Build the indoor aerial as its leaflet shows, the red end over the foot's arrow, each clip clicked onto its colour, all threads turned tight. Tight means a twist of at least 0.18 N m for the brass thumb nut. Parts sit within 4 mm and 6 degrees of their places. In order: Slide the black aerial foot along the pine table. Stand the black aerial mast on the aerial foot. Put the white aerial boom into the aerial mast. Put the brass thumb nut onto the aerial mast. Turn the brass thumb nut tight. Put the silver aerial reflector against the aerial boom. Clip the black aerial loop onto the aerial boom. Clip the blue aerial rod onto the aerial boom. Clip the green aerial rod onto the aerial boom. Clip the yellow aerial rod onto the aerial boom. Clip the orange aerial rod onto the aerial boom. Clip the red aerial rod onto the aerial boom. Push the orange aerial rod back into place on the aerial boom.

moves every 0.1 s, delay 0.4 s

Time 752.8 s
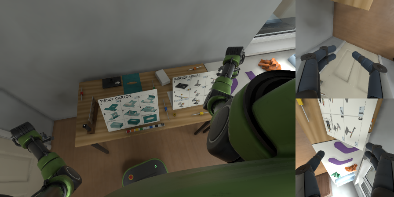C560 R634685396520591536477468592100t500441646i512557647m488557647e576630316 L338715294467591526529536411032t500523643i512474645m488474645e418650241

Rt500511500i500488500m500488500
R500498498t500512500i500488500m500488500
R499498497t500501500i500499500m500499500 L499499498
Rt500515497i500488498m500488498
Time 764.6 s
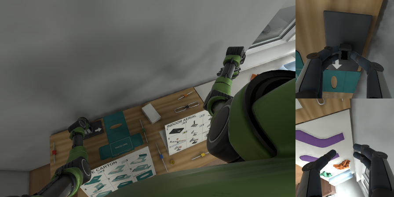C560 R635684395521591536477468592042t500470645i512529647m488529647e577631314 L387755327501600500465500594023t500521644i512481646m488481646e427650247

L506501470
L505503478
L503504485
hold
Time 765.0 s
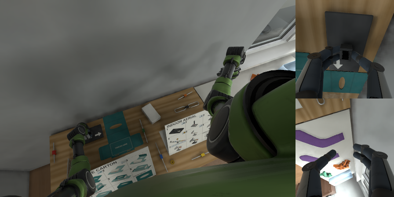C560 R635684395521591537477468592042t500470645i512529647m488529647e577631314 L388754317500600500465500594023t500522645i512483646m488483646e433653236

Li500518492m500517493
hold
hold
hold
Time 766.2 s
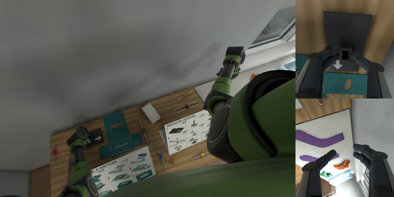C560 R634685395520591537477468592042t500470645i512529647m488529647e576631316 L389755312500600500465500594023t500522644i512481646m488482646e434654233

Lt500508501i500484501m500483501
Lt500506500i500489501m500488501
Lt500502500i500496500m500496500
hold
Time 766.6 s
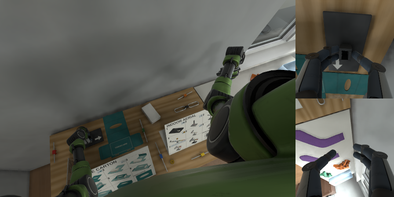C560 R634685396520591537477468592042t500470645i512529647m488529647e576631316 L389755312500600500465500594031t500527645i512478645m488479645e434654233

Li500501500m500501500
L499498499
L499493499
L500487499
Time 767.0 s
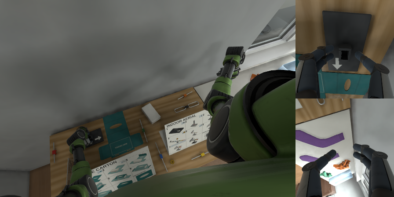C560 R634685395520591537477468592042t500470645i512529647m488529647e576631316 L389755312500600500465500594053t500535645i512465646m488465646e434654233

L500478498
L500470497t500497500i500503500m500503500
L499462495t500493499i500505500m500505500
L497457491t500498500i500503500m500503500
L492455477500501500500t500490498i500508499m500508499
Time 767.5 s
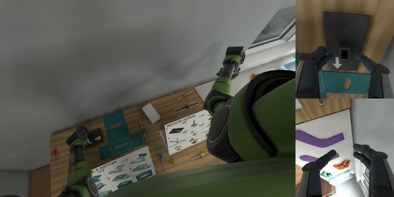C560 R634685395521591537477468592042t500470645i512529647m488529647e576631316 L389754312500600500465500594052t500535645i512466646m488466646e435654232

L487456462500502500500t500502500i500499500m500500501
L483460448m500499501
L481465440500503500500t500505501
L482471435500503500500m500498500
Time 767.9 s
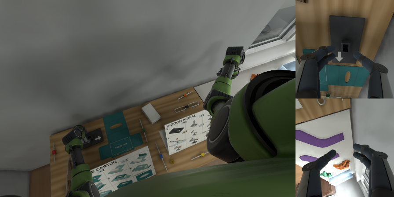C560 R634685395520591537477468592042t500470645i512529647m488529647e576631316 L388742311500600500465500594044t500531645i512469646m488469646e438655227

L484475433500503500500
L487478432500503500500
L491480431500503500500
L495482429499503500500
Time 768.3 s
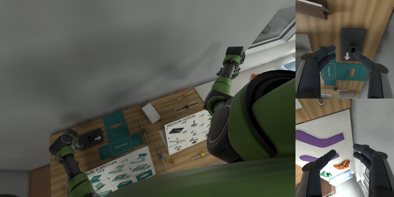C560 R634685395520591537477468592042t500470645i512529647m488529647e576631316 L384730299500600500467500594044t500531645i512470646m488470647e446655217

L498484428499503501500
L500486428499503500500
L502487428499503500500
L503487428499503500500
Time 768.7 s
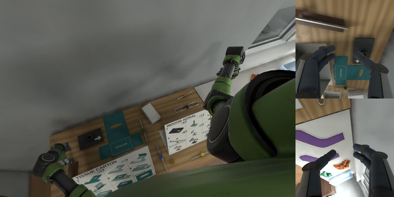C560 R634685396520591537477468592042t500470645i512529647m488529647e576631316 L379721275500600501471499596046t500532645i512469646m488469647e457654213

L503487427499503500500
L503488427499503500500
L503490427500503500500
L503496427
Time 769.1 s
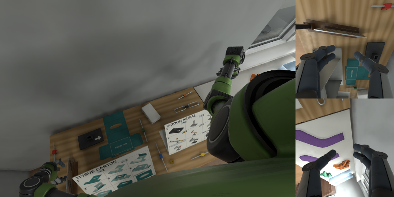C560 R634685396520591537477468592042t500470645i512529647m488529647e576631316 L378715252500600501474499597046t500532645i512469646m488469647e466652217

L502504430499502499500
L502518446499502499500
L500527464
L500526482
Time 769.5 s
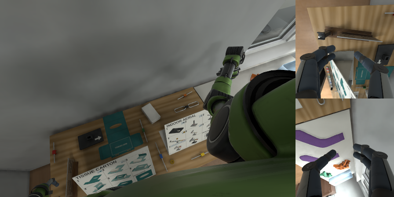C560 R634685396520591537477468592042t500470645i512529647m488529647e576631316 L379711228499600502477498597046t500532645i512469646m488469647e467651227

L500517492
hold
hold
hold
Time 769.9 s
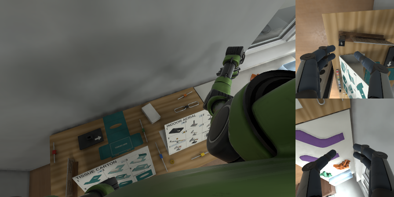C560 R634684396520591537477468592042t500470645i512529647m488529647e576631316 L380715210499600502480498598047t500532645i512469646m488469647e459653231

hold
hold
hold
hold
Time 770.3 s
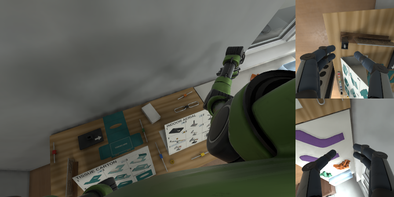C560 R634685396520591537477468592042t500470645i512529647m488529647e576630316 L380719208499600501480499598047t500532645i512469646m488469647e458653231

L499501499
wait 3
L498506498
L498513499
L498521499499500500500
L498526500
L498527499
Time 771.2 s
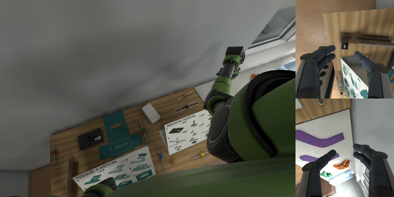C560 R634685396520591537477468592042t500470645i512529647m488529647e576630316 L380719208499600501480499598047t500532645i512469646m488469647e458653231

L498525499t500497500i500503500m500503500
L499520499t500495499m500504499
L500515499t500497500m500503500
L500509499t500494499i500504499m500505499
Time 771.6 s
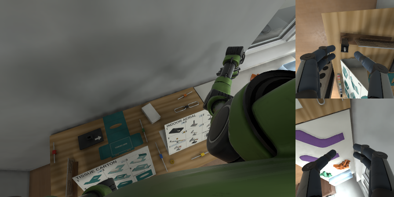C560 R634685396520591537477468592042t500470645i512529647m488529647e576630316 L379724208499600501480499598047t500532645i512469646m488469647e457654230

L500505499500499499500t500487497i500511498m500511498
Lt500501500i500500501m500499500
Lt500500502i500501501m500502501
L499500499500500500500t500494502i500507501m500508501
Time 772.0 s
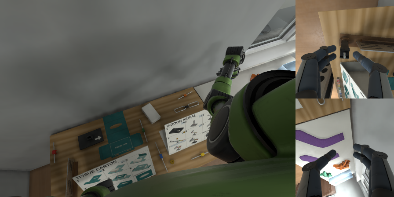C560 R634685396520591537477468592042t500470645i512529647m488529647e576630316 L379731208500600500480500598041t500529645i512471646m488471646e456654230

Lt500490501i500512500m500511500
Lt500498500i500502500m500502500
Lt500493497i500505498m500506498
Lt500484492i500511495m500511495
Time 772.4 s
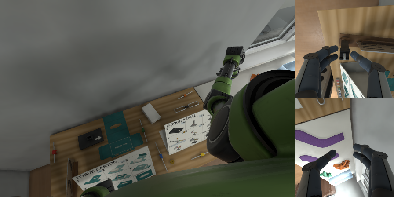C560 R634685396520591537477468592042t500470645i512529647m488529647e576630316 L379733208500600500479500598030t500523644i512476646m488476646e456654229

L500499499t500480490i500515494m500516493
L500492499
L500485499t500482492i500516494m500517494
L500477499
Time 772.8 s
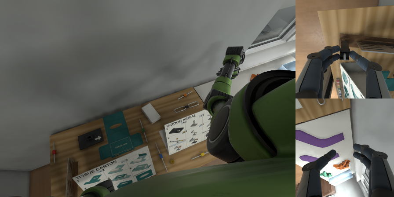C560 R634685396520591537477468592042t500470645i512529647m488529647e576630316 L379733208500600500479500598021t500519646i512481647m488481647e456654229

L499474499
L500476499
L499481499
hold
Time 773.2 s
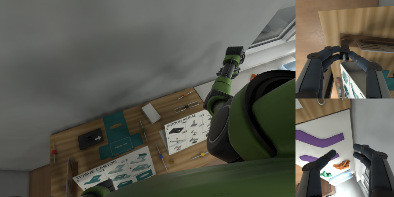C560 R634685396521591537477468592042t500470645i512529647m488529647e576630316 L379732208500600500479500598018t500517644i512481646m488482646e456654230

L499494498
hold
hold
hold
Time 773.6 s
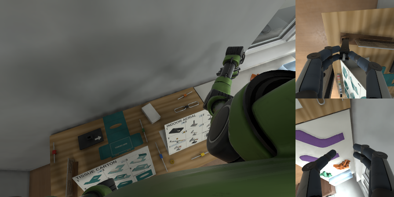C560 R634685396520591537477468592042t500470645i512529647m488529647e576630316 L379723209500600500479500598018t500517644i512481646m488482646e458653230

L500486501500503500500
L500472505500507500500
L501460518500512500500
L502458533500516500500
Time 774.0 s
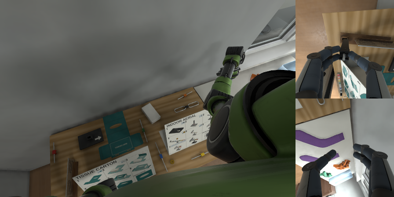C560 R634685396521591537477468592042t500470645i512529647m488529647e576630316 L379722208500600500479500598018t500517644i512481646m488482646e458653230

L504467549499520500500
L505479559499522500500
L506491563500523500500
L505498563500524500500
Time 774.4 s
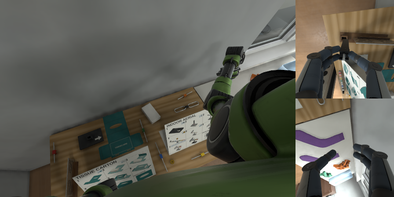C560 R634685396521591537477468592042t500470645i512529647m488529647e576631316 L379716210500600500483500599018t500517644i512481646m488482646e459653230

L505502562500524500500
L505503560500524500500
L505504559500524500500
L505503558500524500500t500483493m500517493
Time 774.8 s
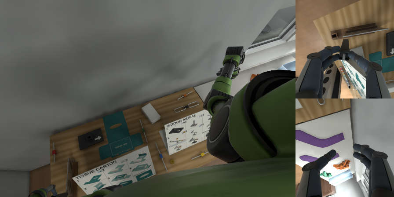C560 R634685396521591537477468592042t500470645i512529647m488529647e576630316 L381706228499600498509502600018t500517644i512481646m488482646e464652226

L504503558501524500500
L504503558501524499500
L504503558501524499500
L504503559500524500500
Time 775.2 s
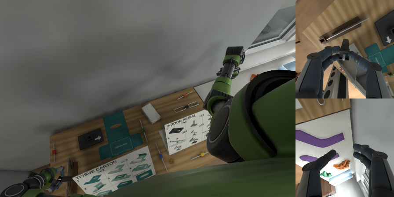C560 R634684396521591537477468592042t500470645i512529647m488529647e576631316 L383706249499600497536504593018t500517644i512481646m488482646e462653218

L504503561500525500500
L505503563500525500500
L505504565500524500500
L505506566500523500500
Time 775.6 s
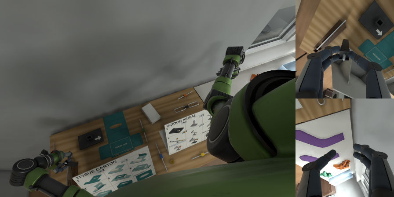C560 R634685396521591537477468592042t500470645i512529647m488529647e576631316 L385707268498600496560504580018t500517644i512481646m488482646e452655217

L505512565500522499500
L505520561500520499500
L504528545500515499500
L502531527501510500500
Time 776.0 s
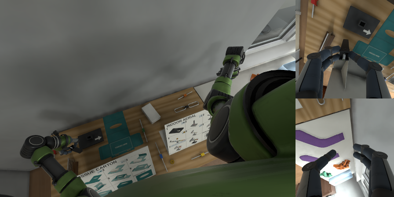C560 R634685396521591537477468592042t500470645i512529647m488529647e576631316 L386708286497600496578505563018t500517644i512481646m488482646e440655223

L501525511501506500500
L500515502
hold
hold
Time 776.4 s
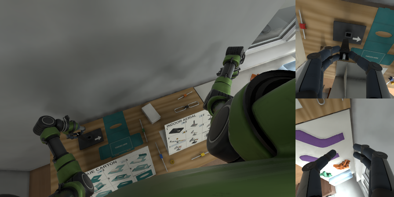C560 R634685395521591537477468592042t500470645i512529647m488529647e577631316 L389714309496600496591505540018t500517644i512481646m488482646e429653237

L499500499
hold
hold
hold
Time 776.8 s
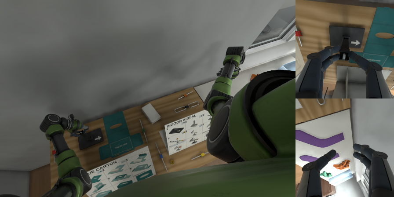C560 R635684395521591537477468592042t500470645i512529647m488529647e577631316 L389721312496600496593505535018t500517644i512481646m488482646e428652240

hold
Lt500484494i500517494m500518493
L500499498
hold
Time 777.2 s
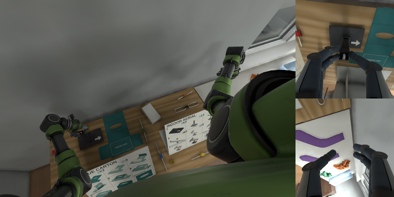C560 R634685395520591537477468592042t500470645i512529647m488529647e576631316 L389721312496600497593505535018t500517644i512481646m488482646e427652240

hold
L500499499
hold
hold
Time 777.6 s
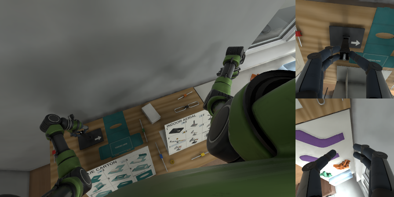C560 R634685395520591537477468592042t500470645i512529647m488529647e576631316 L389721312496600497593505535018t500518644i512482646m488483646e427652240

L499503499501500499500
L498506500502500498500
L497508500
L498508500
L499506500
L500503499
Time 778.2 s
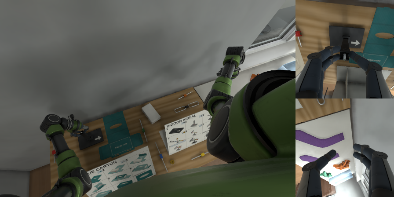C560 R634685395520591537477468592042t500470645i512529647m488529647e576631316 L389721312496600497593505535018t500518644i512482646m488483646e428652240

hold
hold
L500505498
L500510499
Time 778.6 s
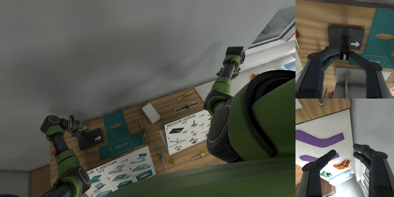C560 R634685395521591537477468592042t500470645i512529647m488529647e577631316 L389724312498600498593503536018t500518644i512482646m488483646e427652240

L499514499
L499515499
L499514499
L500511499
L499506499
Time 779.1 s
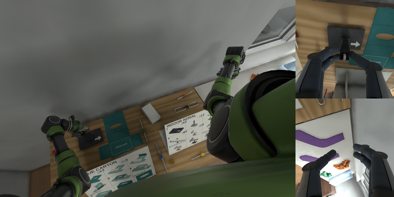C560 R634685395520591537477468592042t500470645i512529647m488529647e576631316 L389726312498600498593503536018t500518644i512482646m488483646e426652241

hold
hold
hold
hold
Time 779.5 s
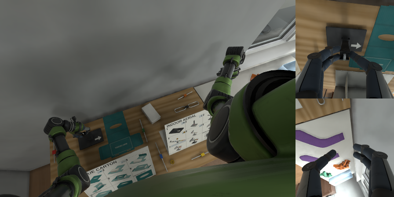C560 R634685395521591537477468592042t500470645i512529647m488529647e577631316 L389731312498600498593503536018t500518644i512482646m488483646e426652242

L500500499t500491497i500508497m500509497
Lt500499500i500501500m500501500
L500499499t500501500i500499500m500499500
L500498499t500502500i500497500m500497500
L500494499t500503500i500496500m500496500
L500489499t500508500i500492500m500492500
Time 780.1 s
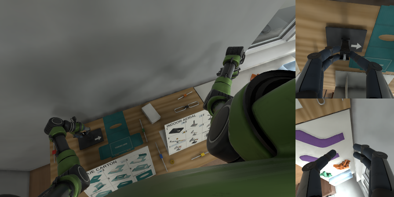C560 R634685395520591537477468592042t500470645i512529647m488529647e576631316 L389731312498600498593503536019t500518645i512482646m488483646e425652242

L500479498t500508500
L501471498t500501500i500500501m500499500
L507465499i500503500m500502500
L515463499
L528458499
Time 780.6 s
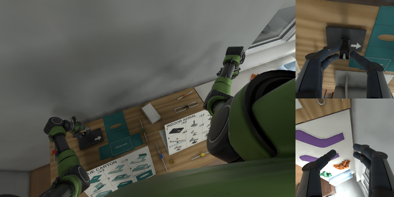C560 R634685395521591537477468592042t500470645i512529647m488529647e577631316 L389730312498600498593503536026t500521645i512478646m488479646e426652241

L539453499t500500501
L547449499
L550448499
L551449497
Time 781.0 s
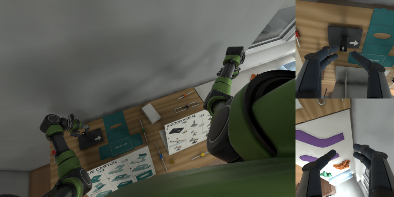C560 R635684395521591537477468592042t500470645i512529647m488529647e577631316 L391719312498600499593503536031t500524645i512477647m488476646e428653239

L551450494
L552454490504503501500
L552459485508506503500
L552471473511508504500
